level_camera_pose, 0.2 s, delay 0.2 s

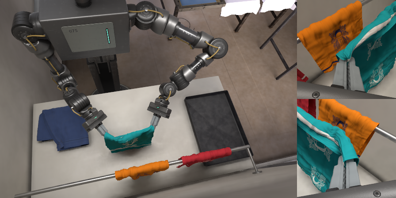R -137 951 214, 63 38 -68, -53 -43 -73, 2. L 84 950 259, -34 39 -85, -76 42 50, 3. Base. Camera 2089, 6 91 40, 100 -7 0
R466738304563538432447457427002 L521738315466539415424542550003 B500500500

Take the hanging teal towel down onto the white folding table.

R464747311562543435448461424002 L520746322465545418423537553005
